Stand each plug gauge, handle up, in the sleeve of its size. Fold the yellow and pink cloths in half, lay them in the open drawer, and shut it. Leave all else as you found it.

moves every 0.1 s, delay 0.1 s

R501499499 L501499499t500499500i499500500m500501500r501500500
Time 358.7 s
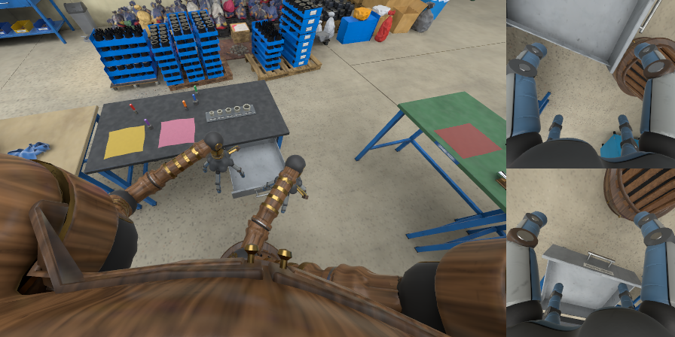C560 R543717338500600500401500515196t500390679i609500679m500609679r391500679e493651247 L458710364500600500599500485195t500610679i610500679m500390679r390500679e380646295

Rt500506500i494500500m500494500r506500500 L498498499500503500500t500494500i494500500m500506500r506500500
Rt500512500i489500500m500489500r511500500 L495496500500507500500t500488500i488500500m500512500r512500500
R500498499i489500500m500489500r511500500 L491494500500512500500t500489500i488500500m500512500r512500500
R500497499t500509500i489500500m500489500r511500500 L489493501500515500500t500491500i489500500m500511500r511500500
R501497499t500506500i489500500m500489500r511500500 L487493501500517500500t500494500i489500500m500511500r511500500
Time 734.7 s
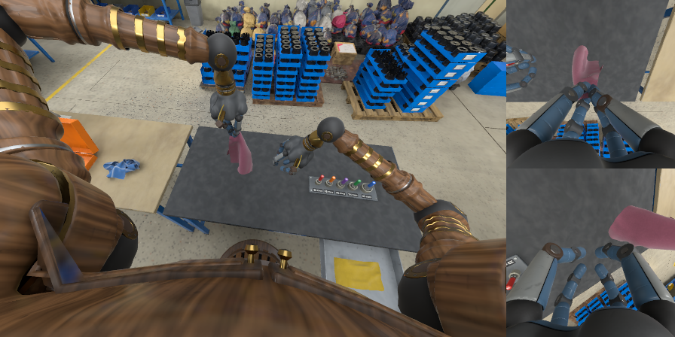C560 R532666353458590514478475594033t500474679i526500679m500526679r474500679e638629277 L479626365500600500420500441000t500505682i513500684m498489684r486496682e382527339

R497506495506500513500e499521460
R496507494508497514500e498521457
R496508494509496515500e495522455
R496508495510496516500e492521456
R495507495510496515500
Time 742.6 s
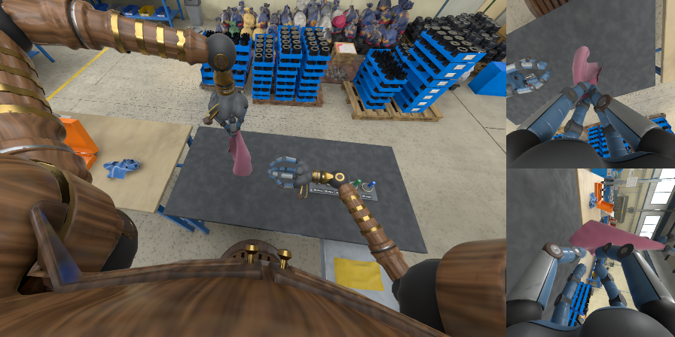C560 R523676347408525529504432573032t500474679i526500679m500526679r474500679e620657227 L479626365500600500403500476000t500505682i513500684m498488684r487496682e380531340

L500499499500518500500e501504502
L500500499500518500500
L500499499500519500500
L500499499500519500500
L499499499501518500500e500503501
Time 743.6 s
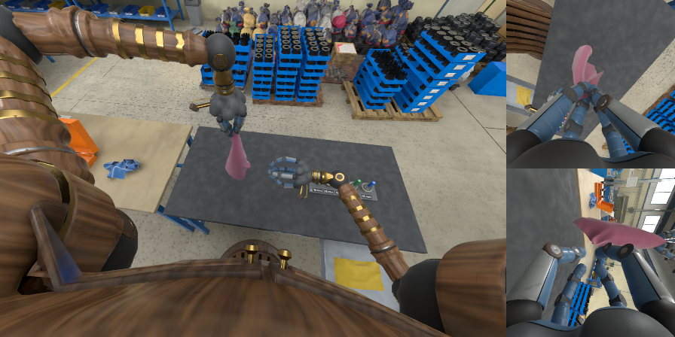C560 R523676347408525529504432573032t500474679i526500679m500526679r474500679e620657227 L479626365500600500412500547000t500506682i513500684m498489684r487496682e379537341

L500499499500519500500
L500499498500519500500
L499499499500518500500e501503501
L500500499500518500500
L500499499500519500500
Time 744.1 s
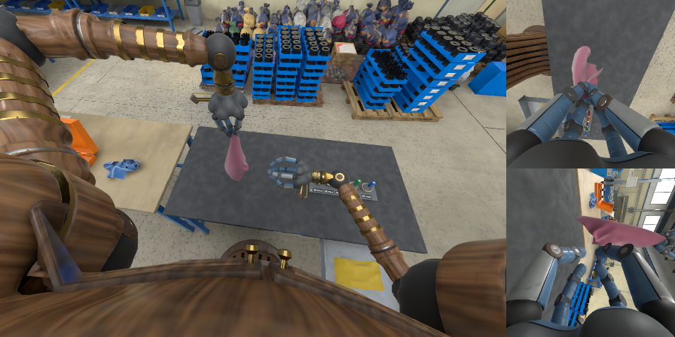C560 R523676347408525529504432573032t500474679i526500679m500526679r474500679e620657227 L478626366500600500434500575000t500506682i513501684m499489684r487496681e379538341

L500499498500519500500
L500500499500518500500r527504483e502503502
L500500499501518500500
L500499499501519500500
L500499498500519500500
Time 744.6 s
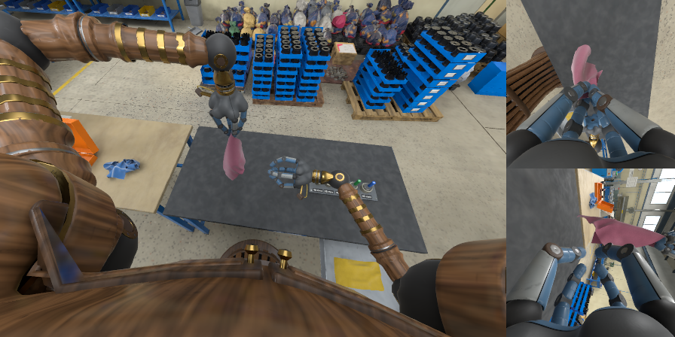C560 R523676347408525529504432573032t500474679i526500679m500526679r474500679e620657227 L479626365500600500466500594000t500506682i513501684m499489684r487496681e378540341

L500499498500518500500e500503501
L500499499500518500500
L500499499500519500500
L500500498500519500500
L499500498500518500500e501503501
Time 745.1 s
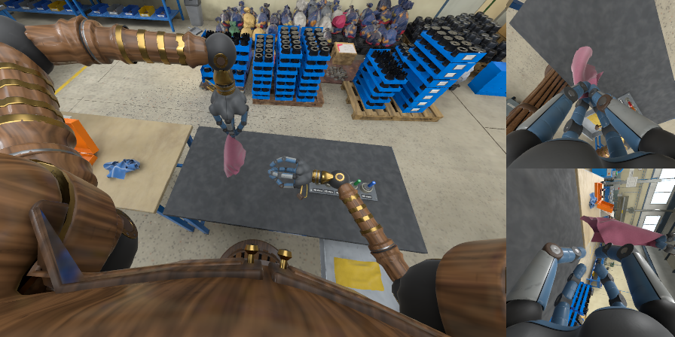C560 R523676347408525529504432573032t500474679i526500679m500526679r474500679e620657227 L479626365500600500502500600000t500506682i513501684m499489684r488496681e378542342

L499499499500518500500
L500499499500519500500
L500499499500519500500
L500499499500518500500e500502501
L500500499500518500500
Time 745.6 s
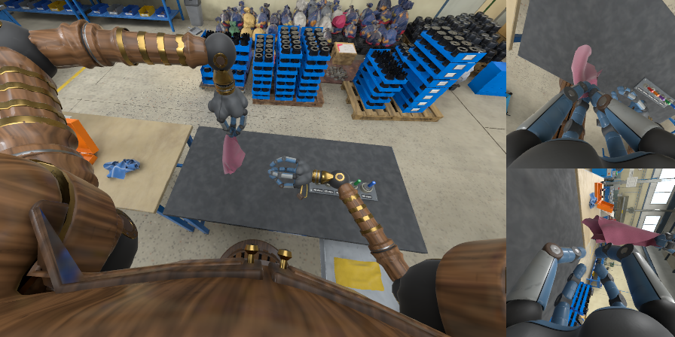C560 R523676347408525529504432573032t500474679i526500679m500526679r474500679e620657227 L479626365500600500537500593000t500506682i513501684m499489684r488496681e377545342

L500500498500518500500
L500499498500518500500
L500499499501518500500e501501501
L500499499501517500500
L500499499500514500500
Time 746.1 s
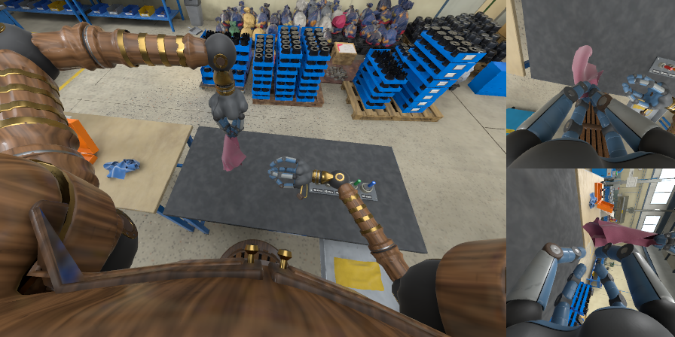C560 R523676347408525529504432573032t500474679i526500679m500526679r474500679e620657227 L479626365500600500569500572000t500506682i513501684m500488684r488496681e377546342

L500499499500510500500
L500499499500505500500
hold
hold
hold
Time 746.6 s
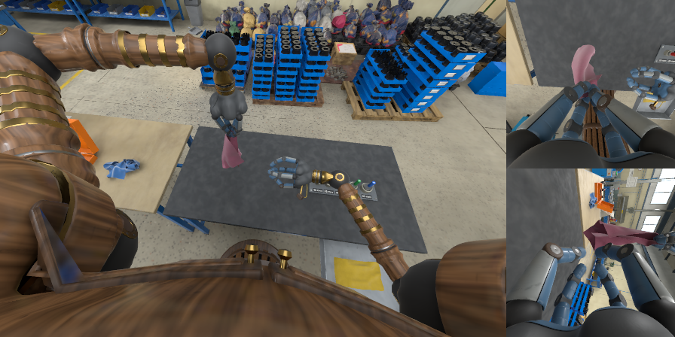C560 R523676347408525529504432573032t500474679i526500679m500526679r474500679e620657227 L479626365500600500576500565000t500506682i513501684m500489684r488496681e377547342

hold
hold
hold
hold
hold
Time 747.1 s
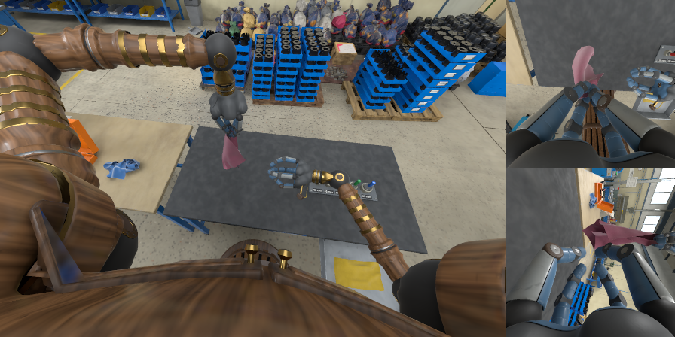C560 R523676347408525529504432573032t500474679i526500679m500526679r474500679e620657227 L479626365500600500576500565000t500506682i513501684m500489684r488496681e377547342

hold
hold
hold
L500499499500501500500
hold
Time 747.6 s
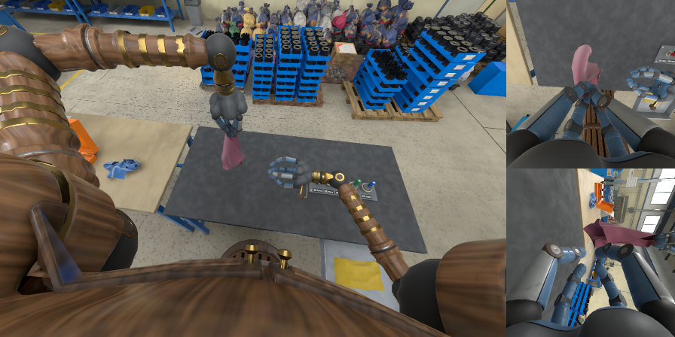C560 R523676347408525529504432573032t500474679i526500679m500526679r474500679e620657227 L479626365500600500576500565000t500506682i513501684m500489684r488496681e377547342

hold
hold
hold
hold
hold
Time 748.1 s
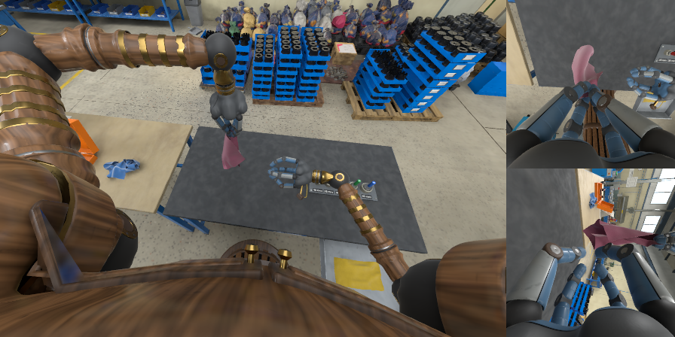C560 R523676347408525529504432573032t500474679i526500679m500526679r474500679e620657227 L479626366500600500576500565000t500506682i513501684m500489684r488496681e377547342

hold
hold
hold
hold
hold
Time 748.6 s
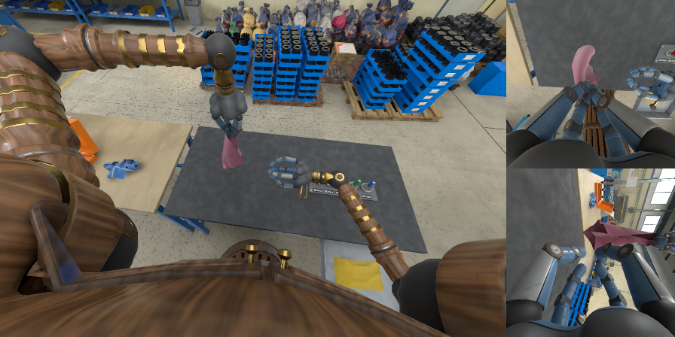C560 R523676347408525529504432573032t500474679i526500679m500526679r474500679e620657227 L479626366500600500576500565000t500506682i513501684m500489684r488496681e377547342

hold
hold
hold
hold
hold
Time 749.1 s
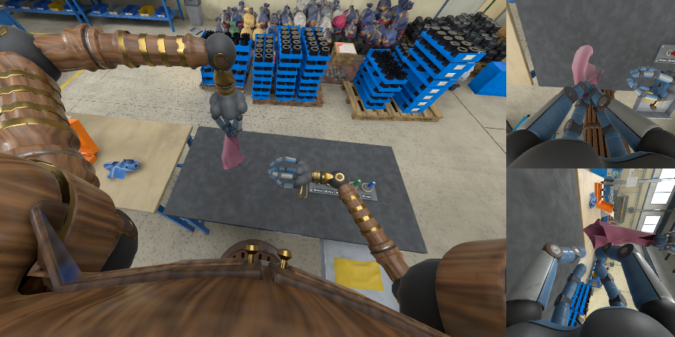C560 R523676347408525529504432573032t500474679i526500679m500526679r474500679e620657227 L479626366500600500576500565000t500506682i513501684m500489684r488496681e377547342

hold
hold
hold
R496495504501496499500
R493492510501491497500
R491491513500488496500e496502542
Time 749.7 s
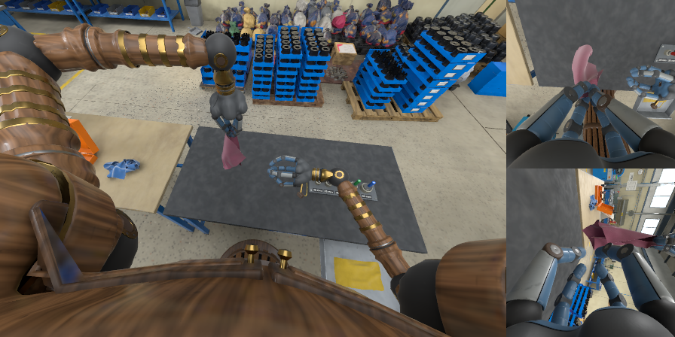C560 R522675349407526525500431573032t500474679i526500679m500526679r474500679e620657230 L479626366500600500576500565000t500506682i513501684m500489684r488496681e377547343

R490490513500488497500e494501544
R489489512500488497500e500495545
R490489512501488497500e505488548
R490489512501488497500e505484550
R489489513501487497500
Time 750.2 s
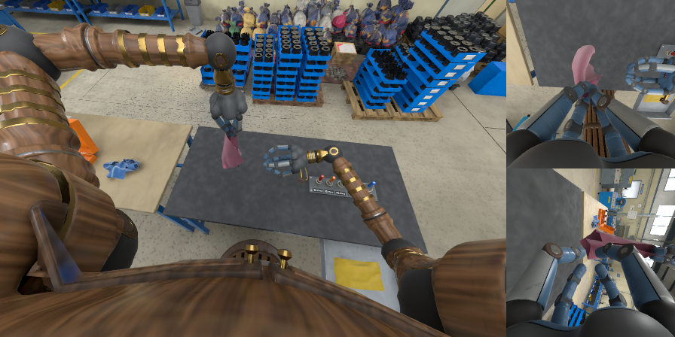C560 R517670355405532501478432570032t500474679i526500679m500526679r474500679e621655254 L479626365500600500576500565000t500506682i513501684m500489684r488496681e377547342

R488488515501487496500
R488488516501486496500
R486488515501485496500
R483488515501485496500
R477493509500487497500
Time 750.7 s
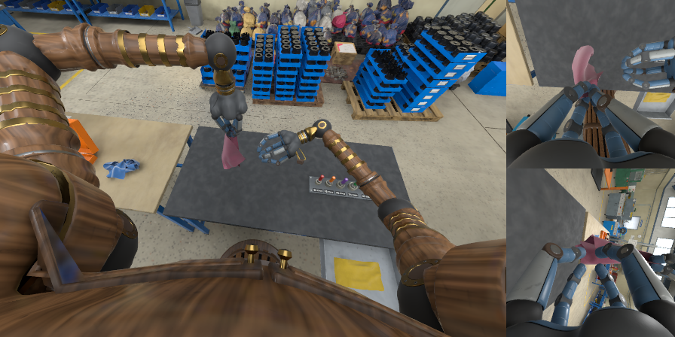C560 R510664363411539475454434559032t500474679i526500679m500526679r474500679e621642284 L479626365500600500576500565000t500506682i513501684m500489684r488496681e377547342

R471501501500491498500
R473506494501496499500
R479507491 L500499497
R489505493
hold
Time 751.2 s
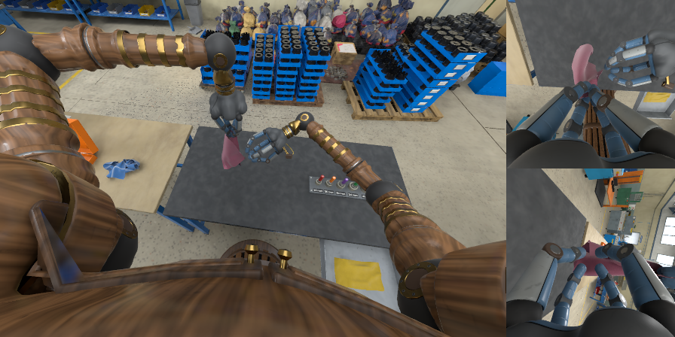C560 R497665363416542465445435553032t500474679i526500679m500526679r474500679e612637299 L479626365500600500576500565000t500506682i513501684m500489684r488496681e378547341

R501500499500500500500
hold
hold
hold
hold
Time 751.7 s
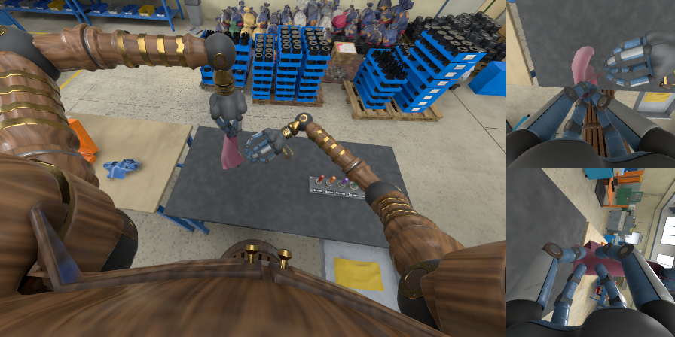C560 R497666363416542465446435553032t500474679i526500679m500526679r474500679e612637298 L478626365500600499576500565000t500506682i513501684m500489684r488496681e377547341

hold
R501499499
hold
hold
hold
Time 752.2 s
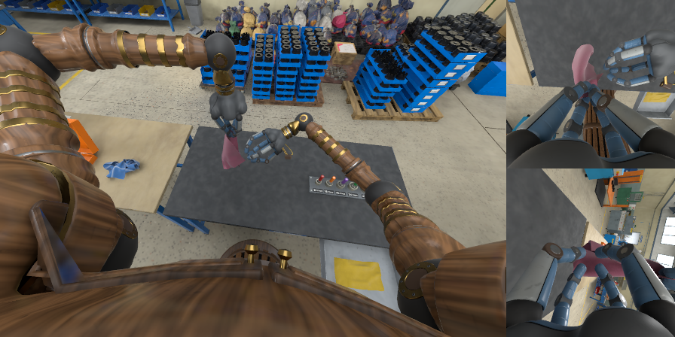C560 R497666363416542465446435553032t500474679i526500679m500526679r474500679e612637299 L478626365500600500576500565000t500506682i513501684m500489684r488496681e377547341

hold
hold
hold
hold
hold
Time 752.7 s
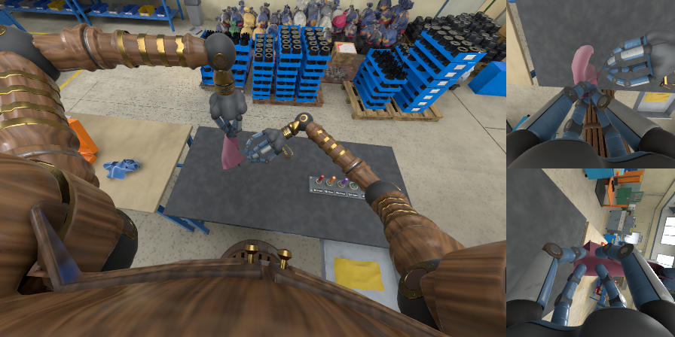C560 R497666363416542465446435553032t500474679i526500679m500526679r474500679e612637299 L478626365500600500576500565000t500506682i513501684m500489684r488496681e377547341

hold
hold
hold
hold
hold
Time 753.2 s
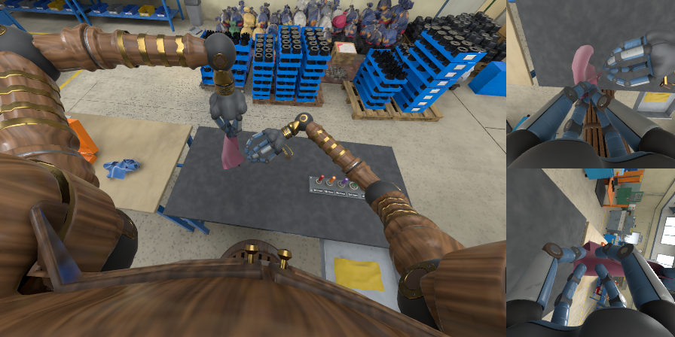C560 R497666363416542465446435553032t500474679i526500679m500526679r474500679e612637299 L478626365500600500576500565000t500506682i513501684m500489684r488496681e377547341

hold
hold
hold
hold
hold
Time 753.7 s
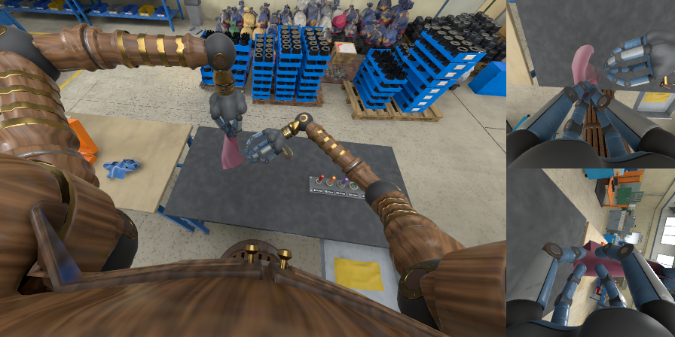C560 R497666363416542465446435553032t500474679i526500679m500526679r474500679e612637299 L478626365500600500576500565000t500506682i513501684m500489684r488496681e377547341

hold
hold
hold
hold
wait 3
R498500495
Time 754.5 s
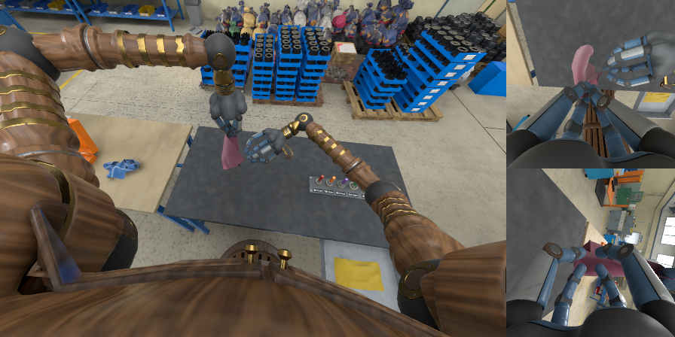C560 R497666363416542465446435553032t500474679i526500679m500526679r474500679e612637299 L478626365500600500576500565000t500506682i513501684m500489684r488496681e377547341

R495502492
R494502490
R495502490
R495503491
R494503492
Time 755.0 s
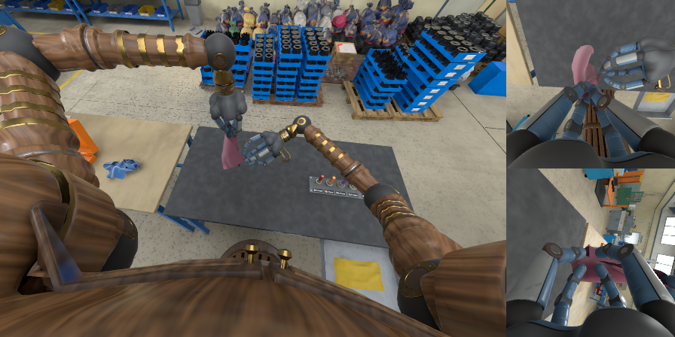C560 R493667359416542465446435553032t500474679i526500679m500526679r474500679e611640296 L478626365500600500576500565000t500506682i513501684m500489684r488496681e377547341

R494502492
R494500492
R495498491
R497496490
R496495491
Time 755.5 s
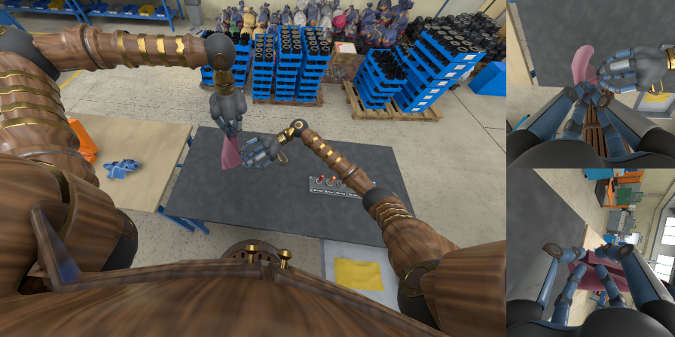C560 R490668355416542465446435553032t500474679i526500679m500526679r474500679e610642294 L479626365500600499576500565000t500506682i513501684m500489684r488496681e377547341

R495495491
R494495493
R493495494
R495497496
hold
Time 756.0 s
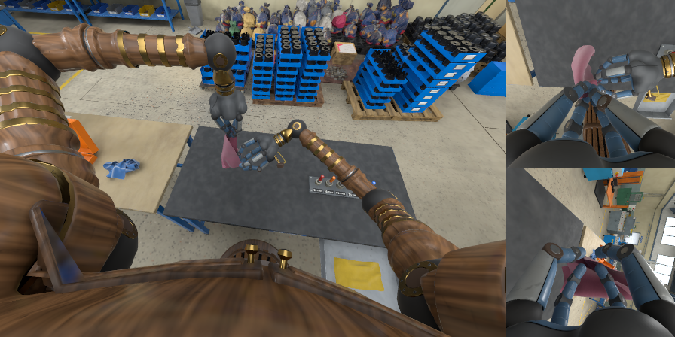C560 R487665352416542465445435553032t500474679i526500679m500526679r474500679e610643293 L479626365500600500576500565000t500506682i513501684m500489684r488496681e377547341

hold
hold
hold
hold
R501499499
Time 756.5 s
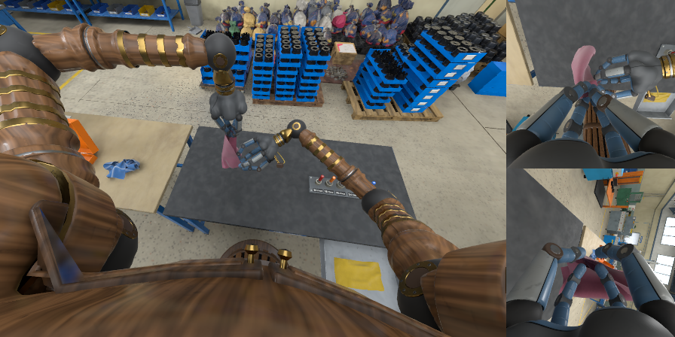C560 R487665352416542465446435553032t500474679i526500679m500526679r474500679e610643294 L479626365500600500576500565000t500506682i513501684m500489684r488496681e377547341

hold
hold
hold
hold
hold
hold
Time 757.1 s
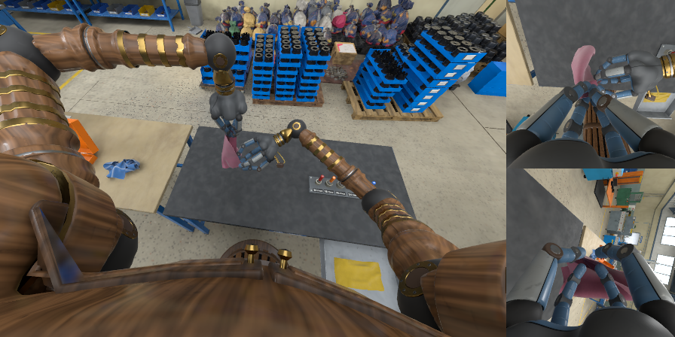C560 R487665352416542465446435553032t500474679i526500679m500526679r474500679e610643294 L479626365500600500576500565000t500506682i513501684m500489684r488496681e377547341

hold
R499500498499505500500e504501495
R497500497497510499500
R496499495496514499500
R495499494496516499500
R495499495496517499500
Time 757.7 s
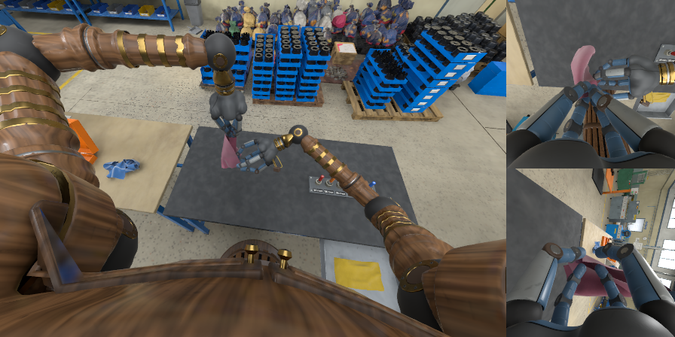C560 R485665351412542478455439565032t500474679i526500679m500526679r474500679e612646287 L478626365500600499576500565000t500506682i513501684m500489684r488496681e377547341

R495499496496516499500
R496499497497512499500
R497499497498508500500
R499499498499504500500
hold
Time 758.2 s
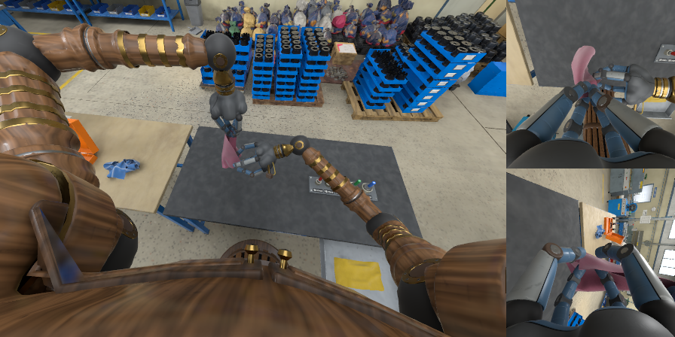C560 R482665351409542496470443577032t500474679i526500679m500526679r474500679e613652275 L479626365500600500576500565000t500506682i513501684m500489684r488496681e377547342

hold
hold
hold
hold
hold
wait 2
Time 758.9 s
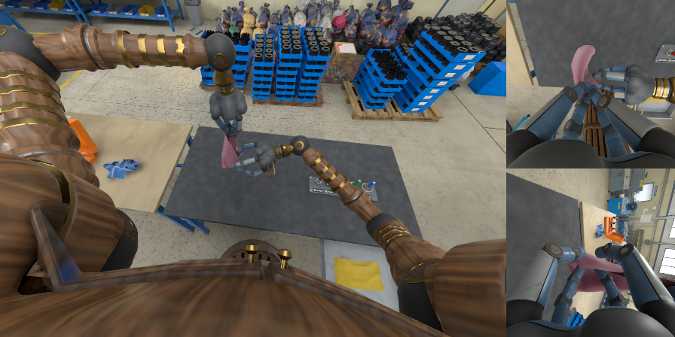C560 R483665351409542496470443577032t500474679i526500679m500526679r474500679e613652275 L479626365500600500576500565000t500506682i513501684m500489684r488496681e377547342

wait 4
Rt500501500i499500500r501500500
Rt500505500i495500500m500496500r505500500
hold
Rt500505500i495500500m500495500r505500500
Rt500505500i495500500m500495500r505500500
Rt500505500i495500500m500495500r505500500
Rt500505500i494500500m500495500r505500500
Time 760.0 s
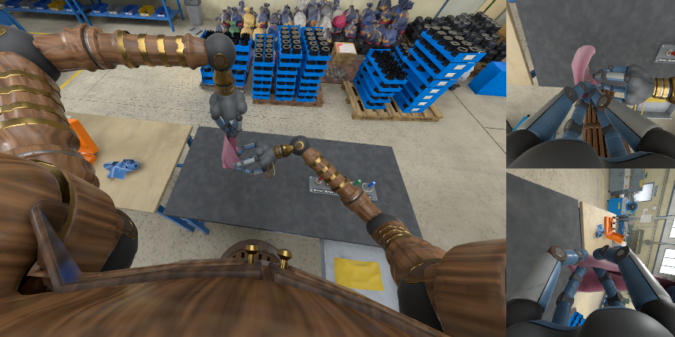C560 R483665351409542496470443577020t500481679i519500679m500521679r480500679e613652275 L479626365500600500576500565000t500506682i513501684m500489684r488496681e377547342

Rt500505500i494500500m500495500r505500500
Rt500505500i494500500m500495500r505500500
Rt500505500i494500500m500495500r506500500
Rt500505500i494500500m500494500r506500500
Rt500506499i493500499m500494499r507500499
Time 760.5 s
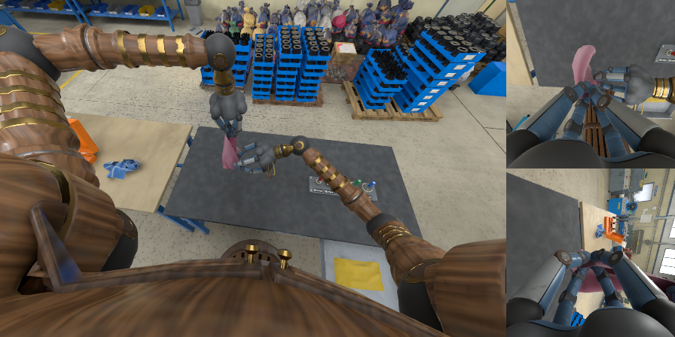C560 R483665351409542496470443577008t500487680i513500680m500514680r486500680e613652275 L479626365500600500576500565000t500506682i513501684m500489684r488496681e377547342

Rt500507499i491500500m500493499r509499499
Rt500503498i490501499m500497498r507499499
Rt500507496i489501494m500490495r512499494
Rt500513493i479501489m501481490r520498488
Rt500519490i472501483m501474485r527498482
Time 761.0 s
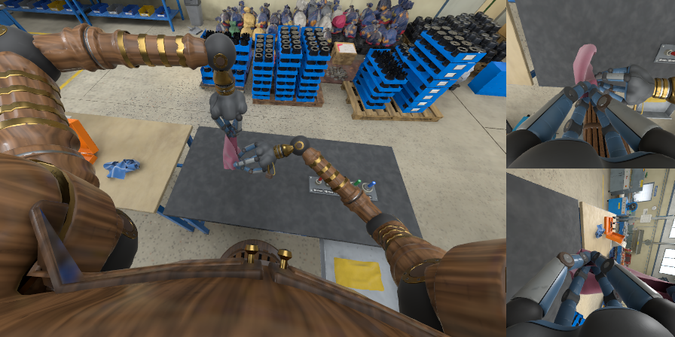C560 R483665351409542496470443577003t500490680i510500683m499513680r488503682e613652275 L479626365500600500576500565000t500506682i513501684m500489684r488496681e377547342

Rt500519490i470500483m501474484r527497482
hold
hold
Rr527497483
hold
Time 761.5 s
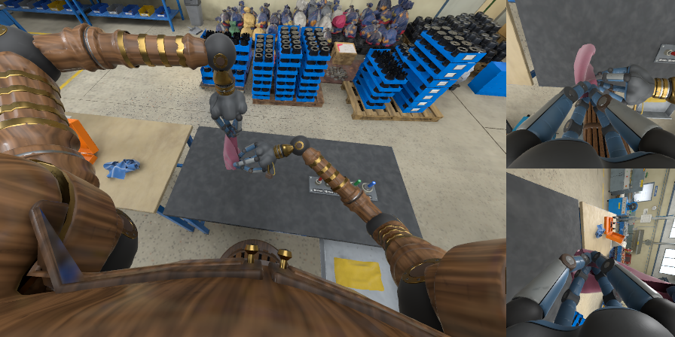C560 R483665351409542496470443577001t500492680i510500684m499513681r489503681e613652275 L479626365500600500576500565000t500506682i513501684m500489684r488496681e377547342

hold
Ri469500482m500474483
hold
hold
hold
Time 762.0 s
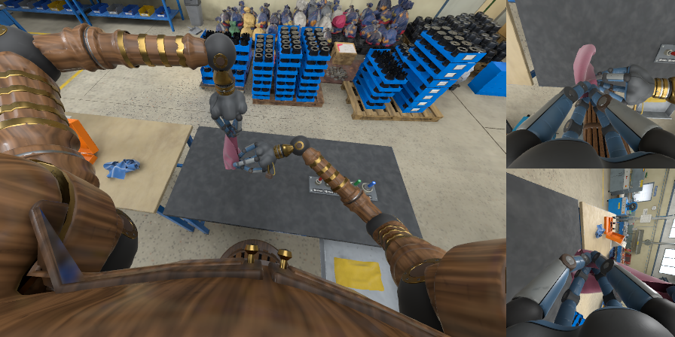C560 R483665351409542496470443577001t500492680i510500684m499513681r489503681e613652275 L479626365500600500576500565000t500506682i513501684m500489684r488496681e377547342

hold
hold
hold
hold
hold
hold
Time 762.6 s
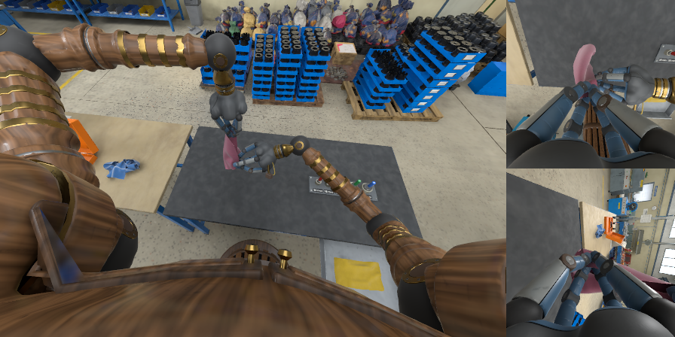C560 R483665351409542496470443577001t500492680i510500684m499513681r489503681e613652275 L479626365500600500576500565000t500506682i513501684m500489684r488496681e377547342

hold
hold
hold
hold
R502499498500501499500 L501500499500496500500
R505500498500501498500 L501501498500492500500
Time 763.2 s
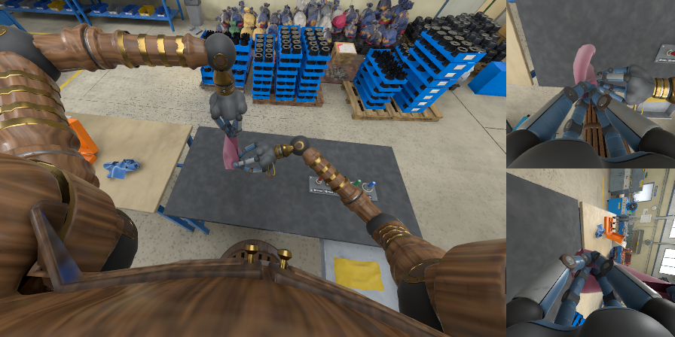C560 R483665351409542496470443577001t500492680i510500684m499513681r489503681e613652275 L479626365500600500576500565000t500506682i513501684m500489684r488496681e377547342

R508500498500500496500e509492506 L500502498500489500500e501499501
R509499497500500495500e511490508 L500503498500487500500
R510499497500500494500 L500503497500485500500
R511499497500500494500 L500504497500483500500
R510498497500500494500 L500504497500482500500
